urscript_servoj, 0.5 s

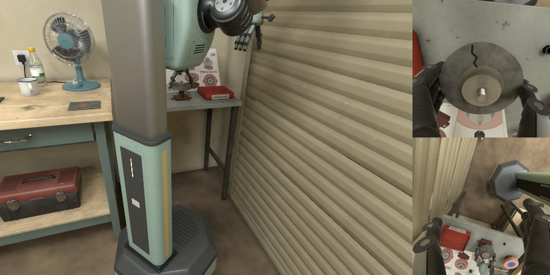R joints -29 142 56 132 -65 40 8, 383 -176 1216, -1 0 -100, -99 16 1, 126, tips 0 -75 145, 23 74 147, 0 74 147, -23 74 147. L joints 101 50 -123 113 -65 -3 115, 461 279 936, 0 1 -100, -82 58 1, 122, tips 0 71 146, 23 -62 147, 0 -68 147, -23 -62 147. Torso joints 823. Base. Camera -644 -625 1326, 75 47 -46, 56 -83 6
servoj([-0.5123, 2.4856, 0.9828, 2.2970, -1.1281, 0.6919, 0.1431]) # right
rq_move(0) # right
set_thumb([0.000, -0.075, 0.145]) # right
set_index([0.023, 0.074, 0.147]) # right
set_middle([0.000, 0.074, 0.147]) # right
set_ring([-0.023, 0.074, 0.147]) # right
servoj([1.7635, 0.8705, -2.1433, 1.9649, -1.1401, -0.0461, 2.0062]) # left
rq_move(9) # left
set_thumb([0.000, 0.071, 0.146]) # left
set_index([0.023, -0.062, 0.147]) # left
set_middle([0.000, -0.068, 0.147]) # left
set_ring([-0.023, -0.062, 0.147]) # left
set_torso([0.823])
set_base([0.000, 0.000, 0.0000])

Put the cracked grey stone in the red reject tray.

servoj([-0.5103, 2.4831, 0.9839, 2.3010, -1.1282, 0.6919, 0.1453]) # right
servoj([1.8314, 0.8949, -2.1037, 2.0116, -1.2141, 0.0060, 2.0323]) # left
rq_move(40) # left
set_thumb([0.000, 0.041, 0.152]) # left
set_index([0.023, -0.043, 0.149]) # left
set_middle([0.000, -0.051, 0.150]) # left
set_ring([-0.023, -0.043, 0.149]) # left
set_base([0.000, 0.000, -0.0001])
